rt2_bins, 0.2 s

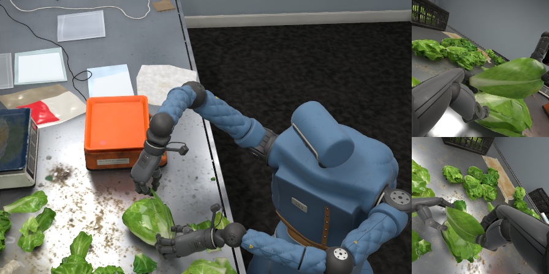R 643 -354 173, -26 4 -97, 95 -17 -26, 0, tips 16 40 123, 24 55 124, 6 55 124, -13 40 60. L 672 -272 54, -17 -88 -44, -98 16 6, 39, tips 17 -22 123, 26 -74 125, 6 -82 125, -16 -82 121. Camera 1542 451 1382, -63 -44 -64, -60 80 4

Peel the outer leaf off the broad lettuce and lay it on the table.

0 126 121 137 133 127 128 254 128 128 128 128 128 128 128 128 128 128 129 126 128 128 128 128 128 128 159 128 128 128 128 128 128 128 128 128 128 128 128
